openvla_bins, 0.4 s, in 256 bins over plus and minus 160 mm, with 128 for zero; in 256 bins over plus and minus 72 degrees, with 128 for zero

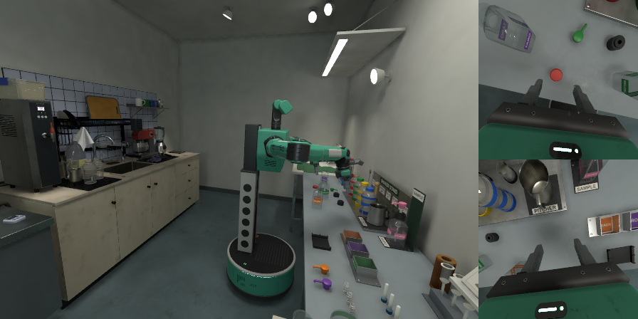R 616 169 1217, 22 97 13, -27 18 -94, 64. L 680 114 1868, 17 97 16, -20 19 -96, 64. Base. Camera 605, 4 -98 -20

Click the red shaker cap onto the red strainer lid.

128 128 128 128 128 128 148 125 175 140 128 126 128 149 128 128 128
